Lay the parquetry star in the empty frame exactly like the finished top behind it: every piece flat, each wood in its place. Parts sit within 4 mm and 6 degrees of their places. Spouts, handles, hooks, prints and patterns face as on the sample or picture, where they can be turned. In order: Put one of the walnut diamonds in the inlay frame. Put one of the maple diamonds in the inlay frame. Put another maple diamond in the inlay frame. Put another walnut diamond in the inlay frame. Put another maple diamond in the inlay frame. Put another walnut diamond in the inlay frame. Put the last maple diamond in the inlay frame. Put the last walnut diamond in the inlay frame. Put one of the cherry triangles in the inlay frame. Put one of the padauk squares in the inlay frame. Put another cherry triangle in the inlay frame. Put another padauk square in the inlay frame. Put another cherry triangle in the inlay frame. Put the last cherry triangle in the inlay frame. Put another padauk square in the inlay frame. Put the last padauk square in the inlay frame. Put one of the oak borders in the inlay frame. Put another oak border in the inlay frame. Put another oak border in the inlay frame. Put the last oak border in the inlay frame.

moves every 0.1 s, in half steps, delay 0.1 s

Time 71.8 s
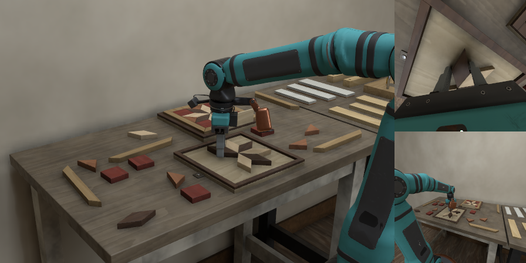C523 R516651570500600500512500599048

R501450498
R484434511500498500500
R451442528500494500493
R417462552500488500500
R393482565500482500500
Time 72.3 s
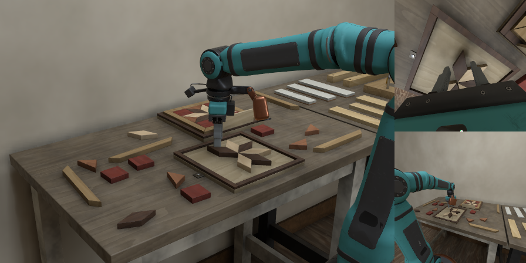C523 R512642572500600500510500599041

R381492572500480500511
R377496574502480501500
R375498575501480503500
R374498576501480503500
R374498576499478502500
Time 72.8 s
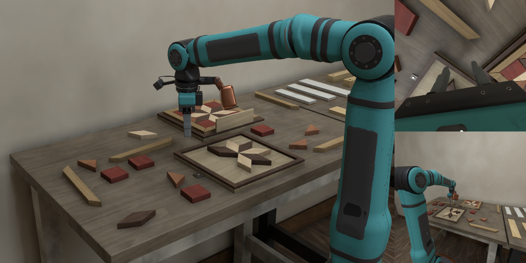C523 R489641586500600500497500600052

R375498577500478500500
R375502577502478501500
R376508576502480501500
R389518567501480503500
R408530555501482503500
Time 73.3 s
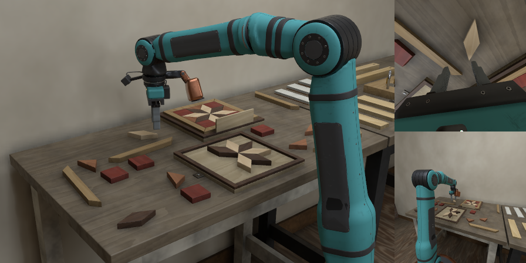C523 R467641600501600500484500599052

R438530539501484503500
R466520521
hold
hold
R502498501500500500500
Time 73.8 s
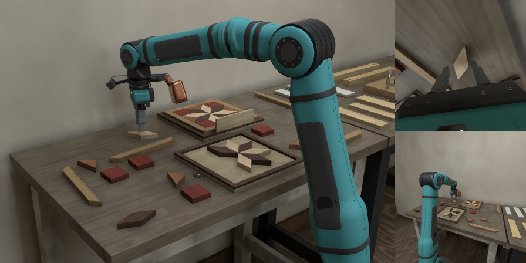C523 R454646607500600500475500597052

hold
R503498499
R503506499
R503518499
R503530499
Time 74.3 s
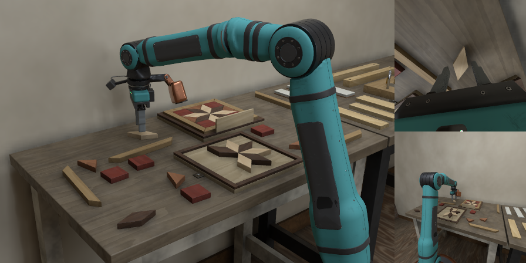C523 R454647607500600500475500597052

R502534501
R503530499
R503522499
hold
hold
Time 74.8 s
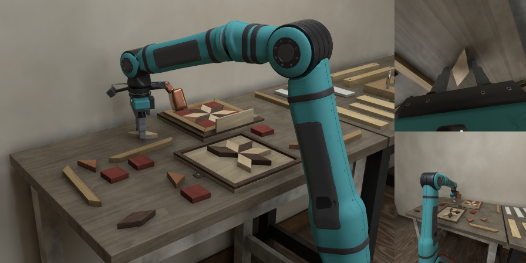C523 R454653607500600500475500597052

hold
R503498499500500500460
R503498499500500500460
R503498499500500500460
R501498498500500500490
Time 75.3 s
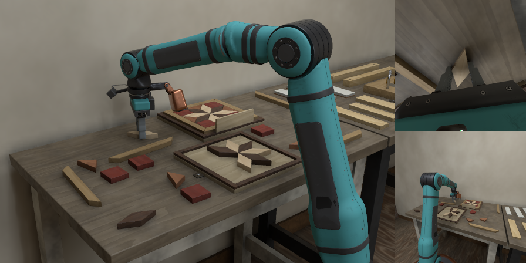C523 R454653607500600500475500597037

R501498498500500500490
R501498498500500500490
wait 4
R503478499
R507458497
R523438482500496500500
R547434463500490500500
R573446440500486500500
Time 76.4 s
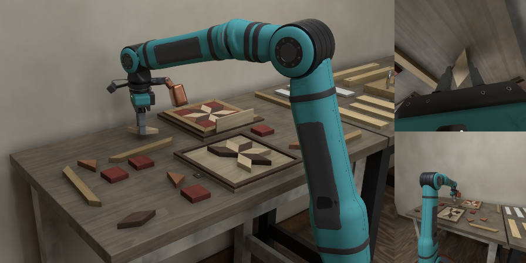C523 R455649607500600500475500597037

R592464426500482500500
R603480419500482500500
R608490415500480500500
R609496413500480500500
R611498411500480500500
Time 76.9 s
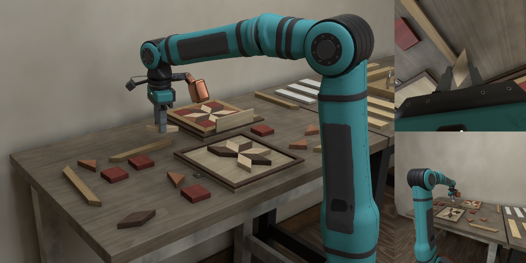C523 R473642592500600500463500593037

R611498411500480500500
R611498411500480500500
R611498411500480500500
R609498410498480499500
R609500410498480499500
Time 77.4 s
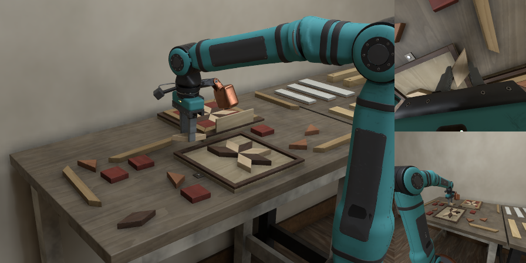C523 R494642575499600500451499587037

R608504412498480499500
R594508422500482500500
R576512439501484498500
R548510462501488498500
R526508478
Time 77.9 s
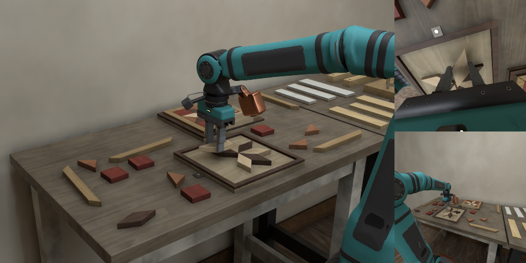C523 R512644560500600500440500580037

R511502490
hold
hold
hold
R500510500
R502524501
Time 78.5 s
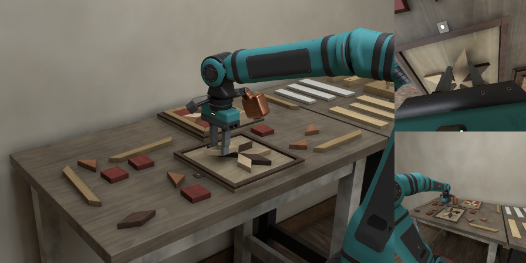C523 R514645559500600500439500579037

R503530502
R503528502500500500507
R503520502
R503514502
hold
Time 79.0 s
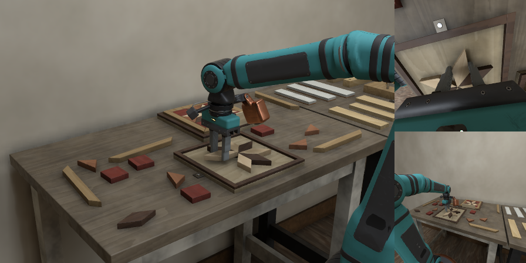C523 R515649559500600500439500579037

hold
hold
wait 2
R501500498500500500510
hold
R501482498
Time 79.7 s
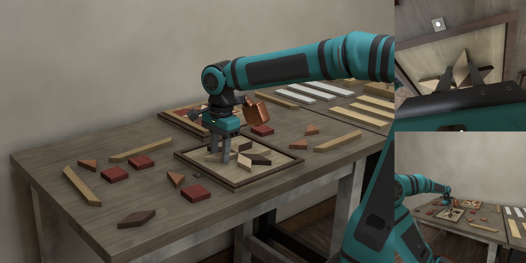C523 R515650560500600500439500579045

R501452498
R488436481500498500500
R467442448500494500493
R442462411500490500500
R427480387500486500500
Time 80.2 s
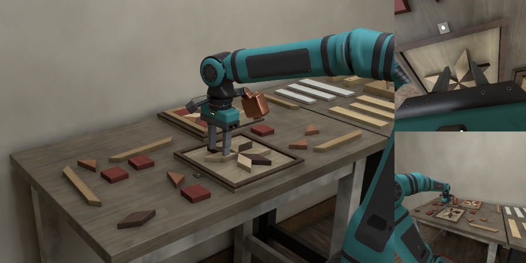C523 R513643557500600500438500578041

R417490374499484502511
R413496369499482502500
R412498366499482502500
R412498366499482502500
R412498366499482502500
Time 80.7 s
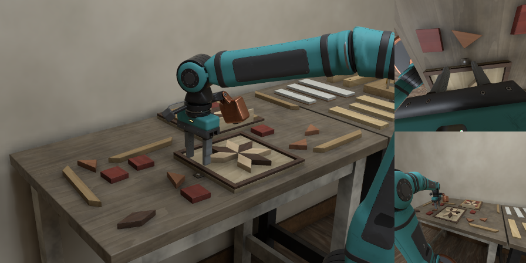C523 R500641537501600501431500572052

R412500366497480501500
R411500363497480501500
R411500363497480501500
R411502363499482502500
R412508366499482502500
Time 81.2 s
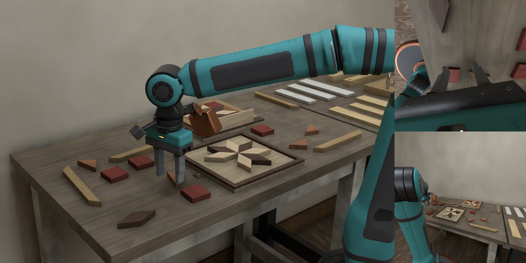C523 R481641509501600501422500562052

R421518379499482502500
R435530400497484501500
R457530430497486501500
R476522459
hold
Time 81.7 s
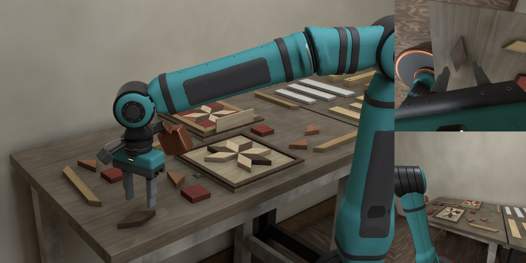C523 R466645487501600501415500553052

hold
hold
hold
R503510499
R503522499
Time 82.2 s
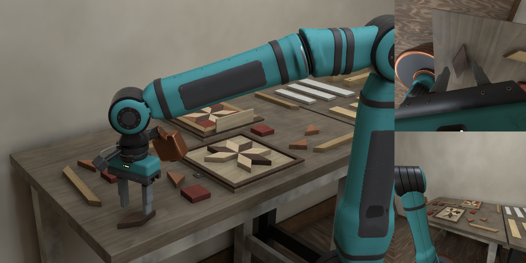C523 R465646485500600500414500551052

R503528499
R503528499
R503518499
R503510499
hold
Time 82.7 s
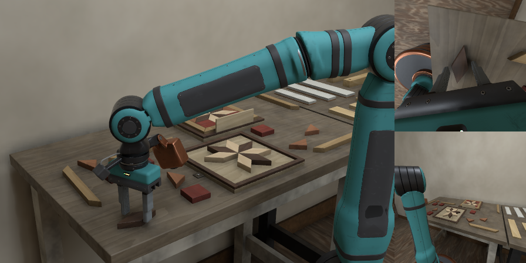C523 R465651485500600500414500551052

hold
R503498499500500500460
R503498499500500500460
R503498499500500500460
R503498499500500500490
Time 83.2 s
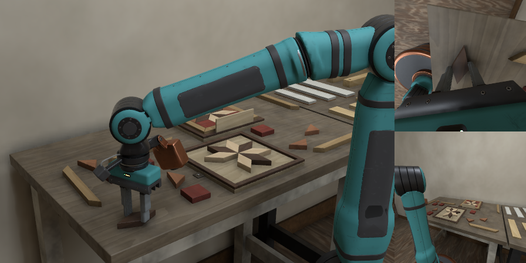C523 R465652485500600500414500551037

R503498499500500500490
R503498499500500500490
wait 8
R504480500
R507460504
R524438525502494501500
R544430549501490503500
R570444577500486500500
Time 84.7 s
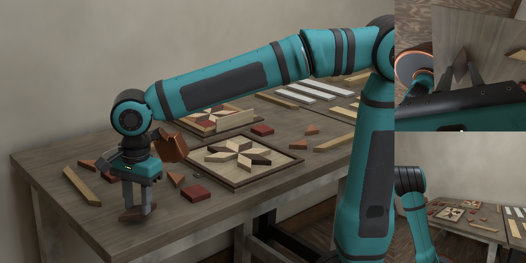C523 R466646487500600500413500550037

R587464598500482500500
R599482610500482500500
R602492616502480501500
R603496617502480501500
R603498617503480499500
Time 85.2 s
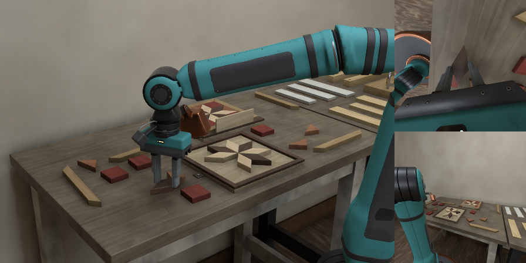C523 R483640506500600499408500540037

R605498618503480499500
R605498618503480499500
R605500618503480499500
R605500618503480499500
R605502618503480499500
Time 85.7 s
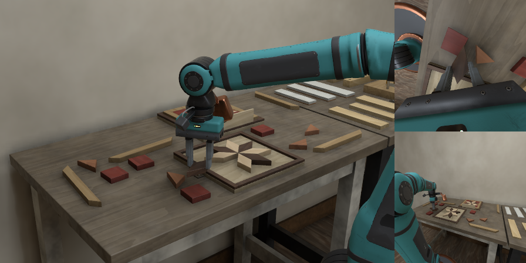C523 R502640529499600499404500527037

R603504615503480499500
R590508602503482499500
R572514581504484498500
R548512552504488498500
hold
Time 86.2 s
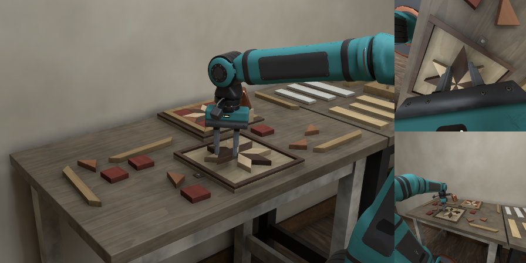C523 R519642549499600499401499515037

R511502512501496498500
hold
hold
R501498498
hold
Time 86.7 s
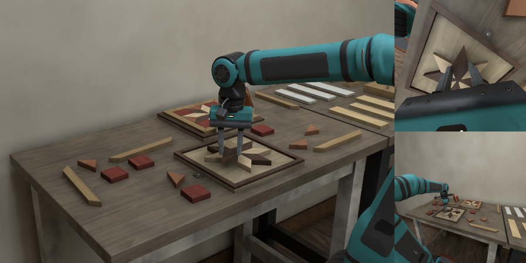C523 R521643551500600500401500512037

hold
hold
R499498497
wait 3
R501510498
R501520498
R503526502
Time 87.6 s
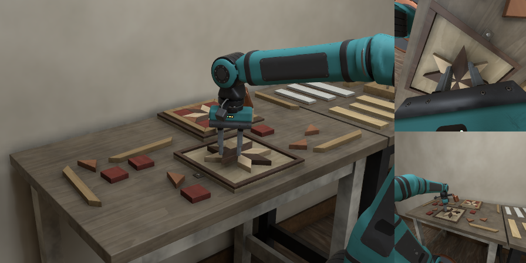C523 R521643551500600500401500512037

R504522505500500500507
R506516506
R505510503
hold
hold
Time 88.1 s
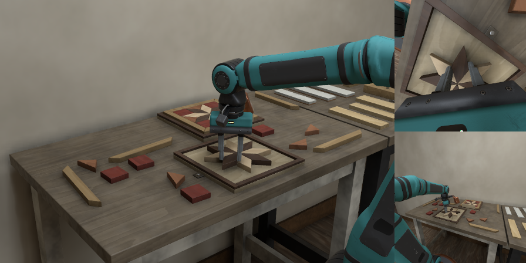C523 R522647552500600500401500512038

hold
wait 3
R500498500500500500510
hold
R501490498
R501472498
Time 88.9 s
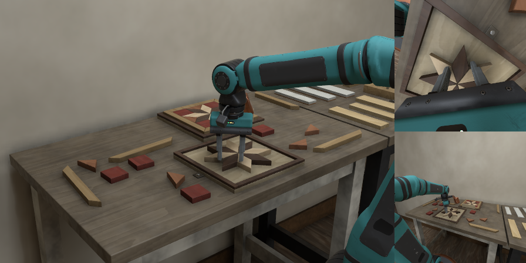C523 R522648552500600500401500512048

R482460487502494501500
R448460470502482501493
R411470451500468500500
R383480438500458500500
R370494429499452502511
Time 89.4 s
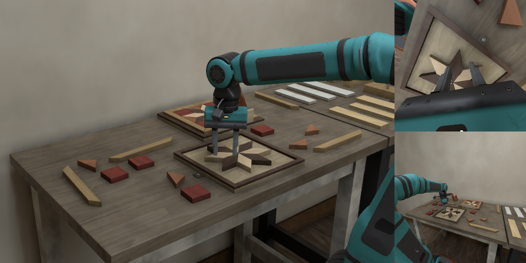C523 R516642549500600501400500505041

R363504425499450502500
R375518428499450502500
R398528440499454502500
R430532458499462502500
hold
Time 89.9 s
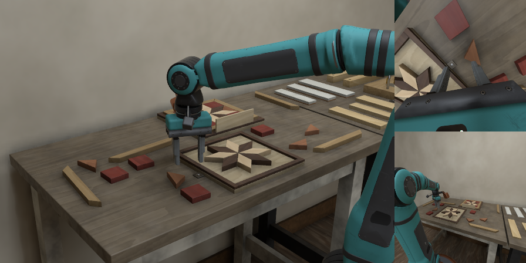C523 R492643536500600501404501473052

R481512488
hold
R499500497
hold
hold
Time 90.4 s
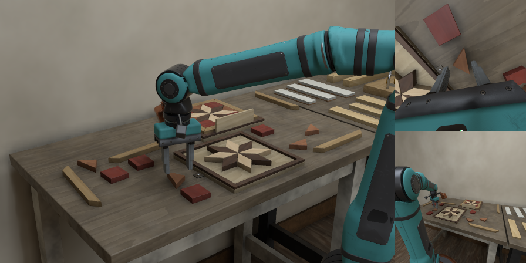C523 R486646533500600500407500463052

hold
hold
R502498501
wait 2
R503512499
R503526499
R503532499
R501530498
